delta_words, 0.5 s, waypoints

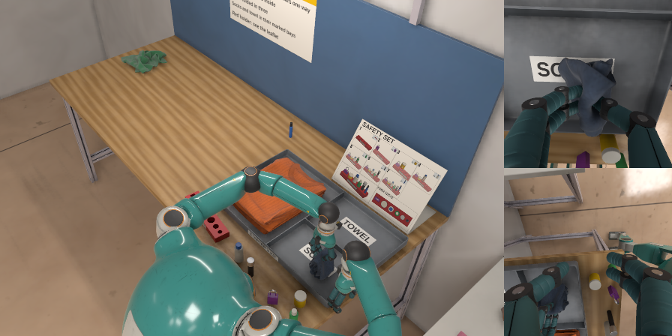R 272 1279 791, -1 100 1, -79 -1 -61, 50, tips 0 -34 146, 12 33 147, -12 32 147. L 244 1406 1054, 0 100 1, 62 1 -79, 8, tips 0 12 143, 12 -13 145, -12 -13 145. Base. Camera 1488, -1 68 74, 100 1 0

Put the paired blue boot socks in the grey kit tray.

R open 1t500500500i500500500m500500500 L left 9 down 11 away 11 tipnear 8 tipright 6 close 8t500485492i500514494m500514494 B500500500
